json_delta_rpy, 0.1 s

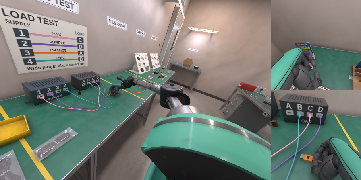R 595 -583 -4, 16 44 -89, 94 -35 -1, 0, tips 18 39 106, 20 50 108, 6 43 72, -10 40 64, -21 39 57. L 546 329 322, 26 -33 -91, -78 -63 1, 4, tips 17 -33 107, 18 -61 107, 6 -43 74, -10 -40 66, -22 -39 59. Base. Head -59 21. Camera 157 -80 423, 38 -81 -46, -83 -51 21

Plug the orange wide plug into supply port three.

{"right": {"position": {"x": 0.0, "y": 0.1, "z": 4.1}, "grip": 0.01, "middle": {"middle_x": 0.0, "middle_y": 0.0, "middle_z": -1.0}, "ring": {"ring_x": 0.0, "ring_y": 0.0, "ring_z": -1.0}, "little": {"little_x": 0.8, "little_y": 1.1, "little_z": -1.6}}, "left": {"grip": 0.05}}
